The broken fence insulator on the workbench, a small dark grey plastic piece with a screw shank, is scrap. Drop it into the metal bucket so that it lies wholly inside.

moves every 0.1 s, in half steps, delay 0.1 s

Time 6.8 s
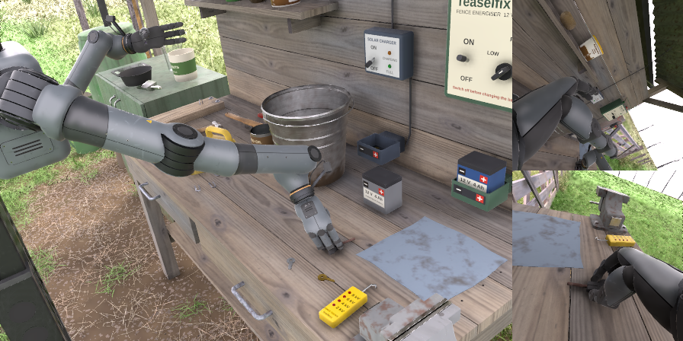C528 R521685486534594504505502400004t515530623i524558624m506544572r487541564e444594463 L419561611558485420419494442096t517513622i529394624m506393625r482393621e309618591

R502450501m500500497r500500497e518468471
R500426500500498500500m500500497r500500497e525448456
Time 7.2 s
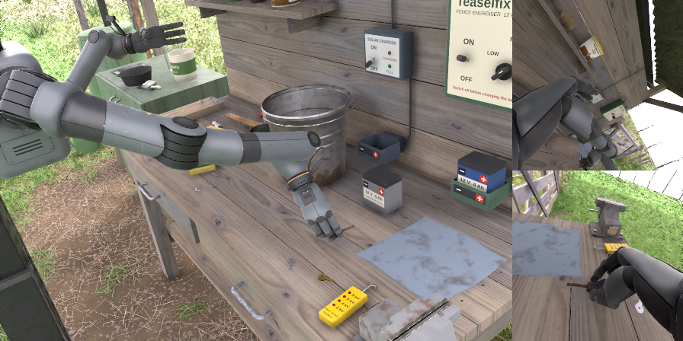C528 R521670486534594504507502400004t515531623i524558625m506544569r487541560e449585453 L419561611558485420419494442096t517513622i529394624m506393625r482393621e309618591

R500388500496478499500
R498388499494472498500
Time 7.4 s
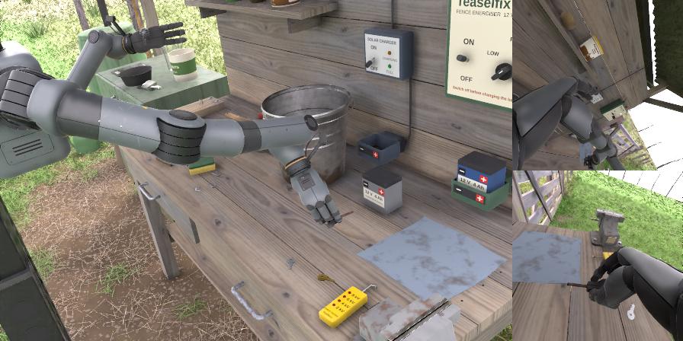C528 R521662486534594505512501401004t515531623i524558625m506544567r487541559e449582450 L419561611558485420419494442096t517513622i529394624m506393625r482393621e309618591

R500386500492470497500m500500497r500501498
R500388500492468497500
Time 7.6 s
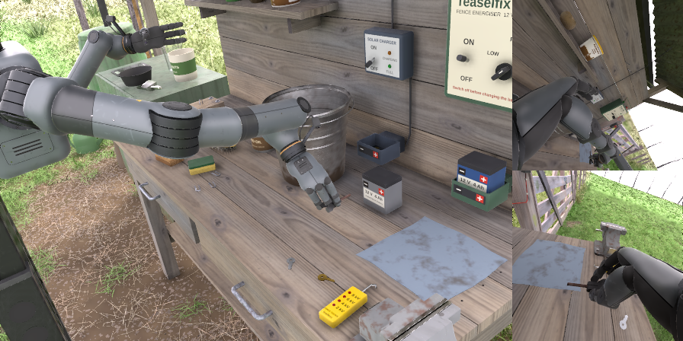C528 R521649486535594506523498403004t515531623i524558625m506544566r487541558e450575443 L419561611558485420419494442096t517513622i529394624m506393625r482393621e309618591

R500388503492466497500
R500390510492464497500m500501499r500502499
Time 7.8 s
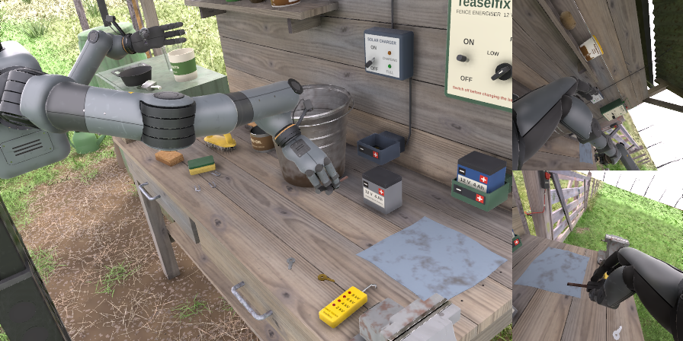C528 R521637486535593508535495406004t515531623i524558625m506544564r487542557e450568437 L419561611558485420419494442096t517513622i529394624m506393625r482393621e309618591

R502392520491464495500
R503402535491464495500
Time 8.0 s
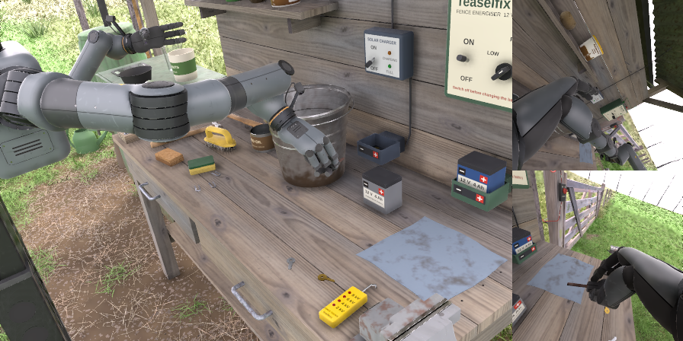C528 R521626487536593510547492412004t515531623i524558625m506545564r486543556e449561432 L419561611558485420419494442096t517513622i529394624m506393625r482393621e309618591

R502410552491464498500
R502424568491462498500
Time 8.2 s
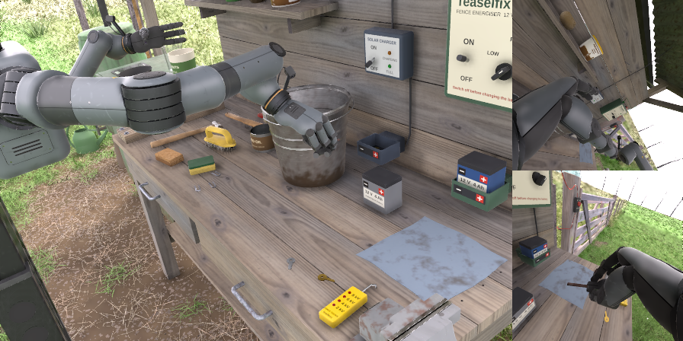C528 R521615491536593512558488420004t515531623i524558625m506545564r486543556e448557430 L419561611558485420419494442096t517513622i529394624m506393625r482393621e309618591

R503438579491462495500
R504452588491464495500
